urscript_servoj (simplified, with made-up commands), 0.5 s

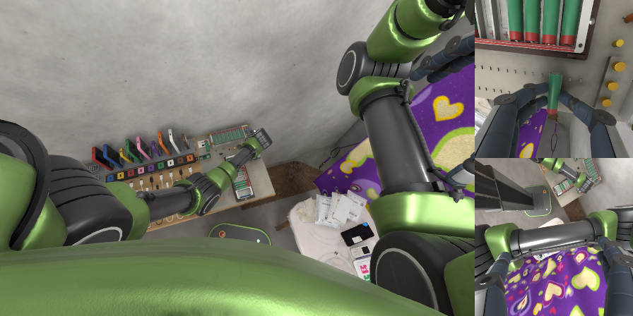R joints -3 76 130 -2 114 2, 272 -207 1622, 0 0 -100, 100 0 0, 126, tips 0 -75 146, 12 74 147, -12 74 147. L joints -30 18 59 -31 -61 -113, 535 1 883, -12 -6 -99, 89 43 -13, 13, tips 0 15 145, 12 -15 146, -12 -15 147. Torso joints 831. Base. Head 10 66. Camera 94 9 1814, 40 7 -91, 17 -99 0
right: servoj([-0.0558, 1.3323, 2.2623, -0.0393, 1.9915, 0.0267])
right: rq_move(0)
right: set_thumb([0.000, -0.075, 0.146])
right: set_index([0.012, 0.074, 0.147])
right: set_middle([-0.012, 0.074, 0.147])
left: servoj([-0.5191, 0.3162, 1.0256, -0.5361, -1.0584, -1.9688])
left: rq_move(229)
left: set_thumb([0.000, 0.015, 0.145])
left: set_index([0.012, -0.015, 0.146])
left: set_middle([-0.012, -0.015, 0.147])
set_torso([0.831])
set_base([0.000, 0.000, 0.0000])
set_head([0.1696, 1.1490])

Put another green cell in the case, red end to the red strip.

left: servoj([-0.5130, 0.0119, 1.5048, -0.3976, -1.2628, -2.1057])
left: rq_move(255)
left: set_thumb([0.000, 0.008, 0.142])
left: set_index([0.012, -0.008, 0.144])
left: set_middle([-0.012, -0.007, 0.144])
set_base([0.000, 0.000, -0.0001])
set_head([0.1679, 1.1474])
